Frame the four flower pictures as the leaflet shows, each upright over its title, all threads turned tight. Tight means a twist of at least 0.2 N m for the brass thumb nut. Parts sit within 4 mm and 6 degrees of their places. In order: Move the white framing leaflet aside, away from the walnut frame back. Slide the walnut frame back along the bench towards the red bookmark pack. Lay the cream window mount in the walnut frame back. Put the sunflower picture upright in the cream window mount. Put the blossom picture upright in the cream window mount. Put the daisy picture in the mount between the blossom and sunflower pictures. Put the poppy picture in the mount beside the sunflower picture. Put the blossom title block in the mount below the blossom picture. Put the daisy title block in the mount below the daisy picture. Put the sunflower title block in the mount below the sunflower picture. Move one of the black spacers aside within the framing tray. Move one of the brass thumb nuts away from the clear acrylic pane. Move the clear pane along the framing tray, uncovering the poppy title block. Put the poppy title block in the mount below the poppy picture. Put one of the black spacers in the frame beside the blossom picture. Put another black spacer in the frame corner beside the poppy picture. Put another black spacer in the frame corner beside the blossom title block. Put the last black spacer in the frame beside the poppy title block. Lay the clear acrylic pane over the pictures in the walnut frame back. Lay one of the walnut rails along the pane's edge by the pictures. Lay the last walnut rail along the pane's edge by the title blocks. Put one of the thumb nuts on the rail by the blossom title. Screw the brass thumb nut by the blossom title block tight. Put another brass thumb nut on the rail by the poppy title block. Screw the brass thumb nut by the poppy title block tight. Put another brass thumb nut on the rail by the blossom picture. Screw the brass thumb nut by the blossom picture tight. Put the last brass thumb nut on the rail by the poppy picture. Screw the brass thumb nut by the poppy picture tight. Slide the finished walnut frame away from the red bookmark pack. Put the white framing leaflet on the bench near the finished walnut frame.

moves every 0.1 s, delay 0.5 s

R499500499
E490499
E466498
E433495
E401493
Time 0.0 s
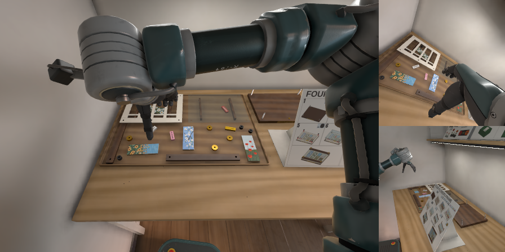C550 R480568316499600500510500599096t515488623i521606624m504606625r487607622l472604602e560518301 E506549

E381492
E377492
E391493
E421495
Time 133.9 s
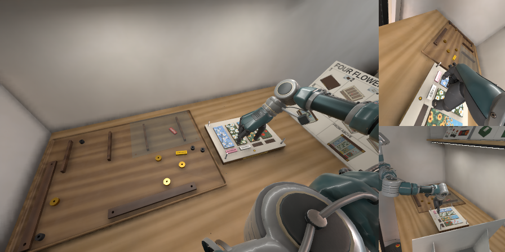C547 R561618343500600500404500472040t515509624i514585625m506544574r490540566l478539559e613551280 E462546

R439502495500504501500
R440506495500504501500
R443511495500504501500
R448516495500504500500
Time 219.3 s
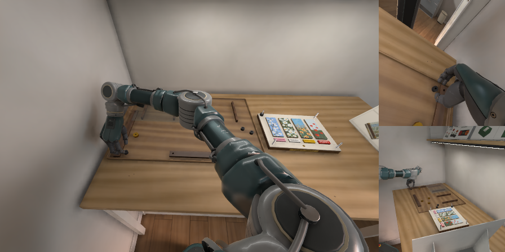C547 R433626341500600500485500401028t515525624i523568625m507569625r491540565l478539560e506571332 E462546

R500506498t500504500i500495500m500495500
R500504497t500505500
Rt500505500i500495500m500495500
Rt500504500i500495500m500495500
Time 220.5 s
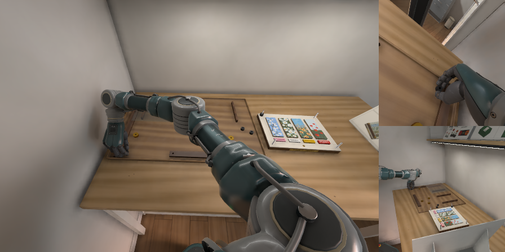C547 R433633340500600500496500400012t515531625i524558626m507558626r490540566l479539560e502574330 E462546

R518467510500511500500r500500497l501501498
R529470517500517500500m500496498r500500497l500500498
R539475523500523500500t502510497r500500497l500500498e552491512
R546483528500527500500r500500497l500500498e559492509
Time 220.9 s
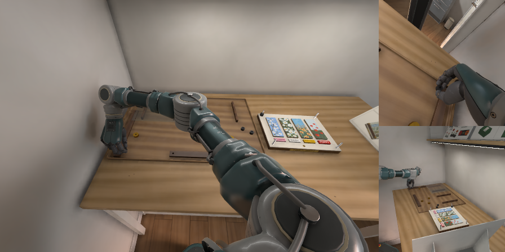C547 R434626340500600500496500400009t515534624i524558626m506557625r490540564l479539558e503571331 E462546

R550491530500530500500l500501498e562496504
R550497530500530500500i498493497r500501498l500501498e559500499
R547499528500528500500l500501498e553499495
R540500524500524500500t502511496r499501499e542498494
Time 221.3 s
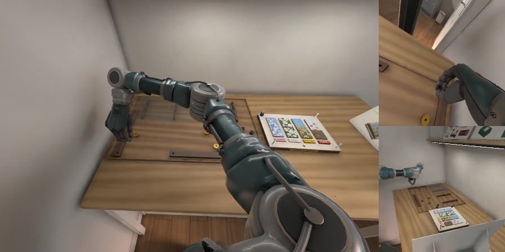C547 R441615345500600500481500402008t515534625i525558626m506557625r490540561l479540555e515566336 E462546

R532500519500519500500
R521500512500513500500r499501499l500501499
R510499505
hold
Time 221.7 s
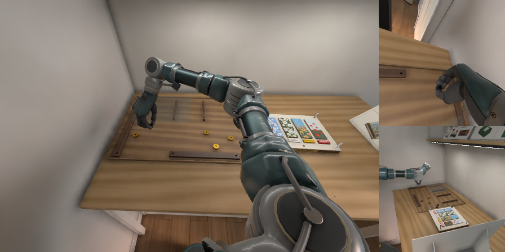C547 R464610359500600500438500421008t515534625i524558625m506557625r491541558l479541552e541564337 E462546

Rt502511497r500502499
hold
B499497497
B496491489
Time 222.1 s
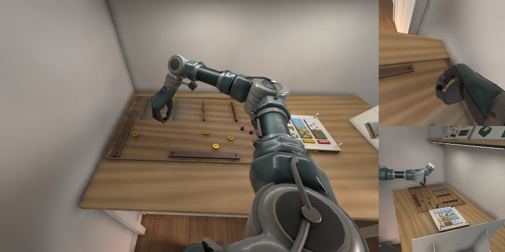C547 R476610367500600500421500439008t515534624i524558625m506557625r490541557l478542551e556563335 E462546

B491481476
B486472464
B481465455
B478460449
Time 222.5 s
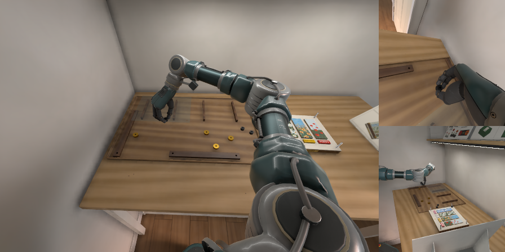C547 R476610367500600500421500439008t515534624i524558625m506557625r490543556l478542551e557563334 E462546

B477457445
B477456444
B477458446
B479462451
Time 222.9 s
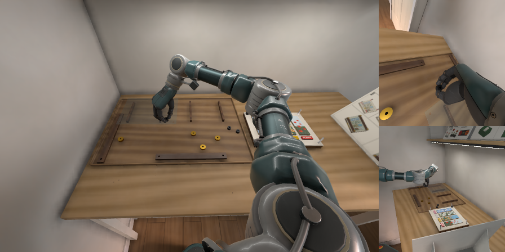C547 R477610367500600500421500439008t515534624i524558625m506557625r490543556l478542551e558563334 E462546

B483469459
B488477469
B493486481
B497494493
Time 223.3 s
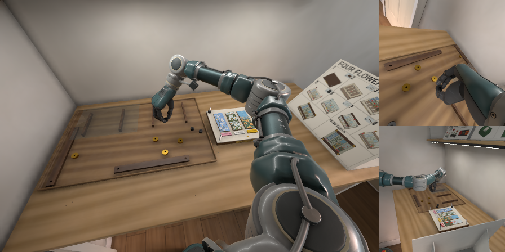C547 R476610367500600500421500439008t515534624i524558625m506557625r490543556l478542551e552563334 E462546

hold
hold
hold
hold
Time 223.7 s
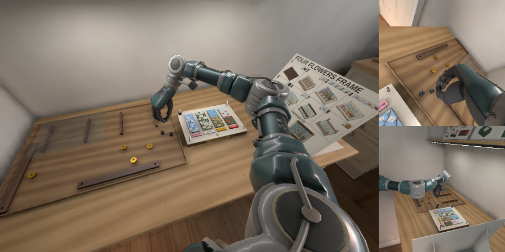C547 R475610367500600500421500439008t515534624i524558625m506557625r490543556l478542551e553563335 E462546

hold
hold
hold
R502499500500501500500
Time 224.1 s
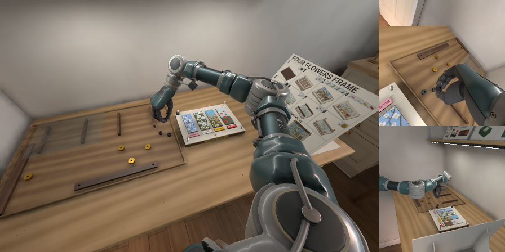C547 R476610367500600500421500439008t515534624i524558625m506557625r490543556l478542551e556563335 E462546

R513499507500508500500i498492497
R527499516500516500500
R540499524500523500500
R546500529500528500500
R550500532501531500500
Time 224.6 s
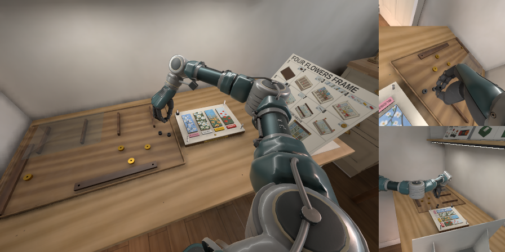C547 R476610367500600500421500439008t515534624i524558625m506557625r490543556l478542551e557563334 E462546

R552499533501532500500e532491484
R553499534500533500500
R553499534500533500500
R553500534501532500500
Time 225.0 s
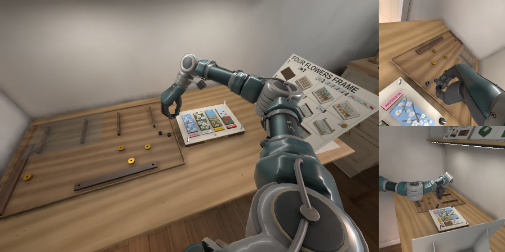C547 R487610374500600500410500457008t515534624i524558625m506557625r490543556l478542551e566562331 E462546

R553500534501532499500
R553502534501533499500
R552504533501532500500
R547506530501529500500
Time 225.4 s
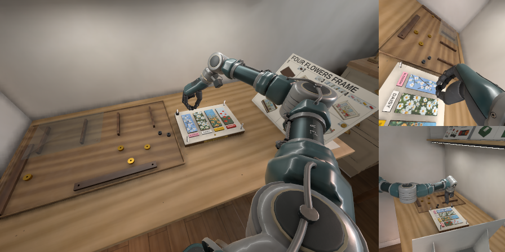C547 R508610388500600500400500503008t515534624i524558625m506557625r490543556l478542551e579559324 E462546

R540509526500525499500
R528512518500518499500
R518513511501511499500
R508508504501505499500
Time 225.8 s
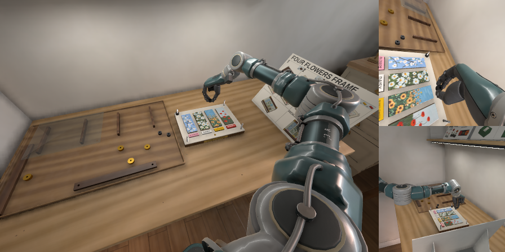C547 R529610402500600500410500544008t515534624i524558625m506557625r490543556l478542551e586558319 E462546

R502502500
hold
hold
hold
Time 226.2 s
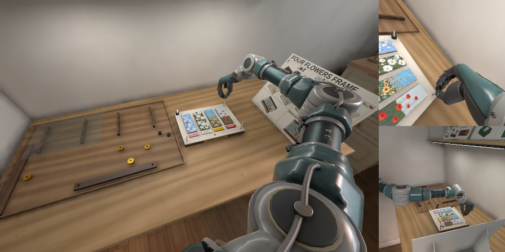C547 R548613414500600499435500576008t515534624i524558625m506557625r490543556l478542551e586559319 E462546

R499499498
R498499497
hold
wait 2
R500502498
